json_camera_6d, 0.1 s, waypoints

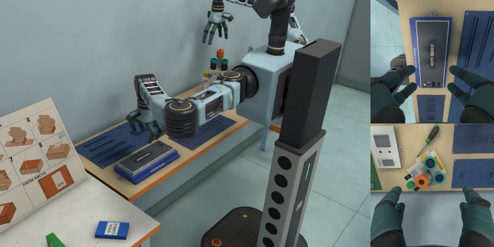R 147 -416 1862, -3 86 51, -66 36 -66, 112, tips 19 -66 131, 19 66 131, -19 66 131, -19 -66 131. L -147 51 1440, -3 86 51, -75 -36 55, 58, tips 19 37 119, 19 -37 119, -19 -37 119, -19 37 119. Base. Camera 901, 3 -86 -51
{"right": {"position": [0.147, -0.416, 1.862], "rotation": [0.750, 0.357, -0.557, -0.661, 0.361, -0.658], "gripper": 0.112, "thumb": [0.019, -0.066, 0.131], "index": [0.019, 0.066, 0.131], "middle": [-0.019, 0.066, 0.131], "ring": [-0.019, -0.066, 0.131]}, "left": {"position": [-0.147, 0.051, 1.440], "rotation": [-0.657, 0.367, -0.658, -0.753, -0.358, 0.552], "gripper": 0.058, "thumb": [0.019, 0.037, 0.119], "index": [0.019, -0.037, 0.119], "middle": [-0.019, -0.037, 0.119], "ring": [-0.019, 0.037, 0.119]}, "base": [0.000, 0.000, 0.000]}

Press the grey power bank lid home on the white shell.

{"done": true}
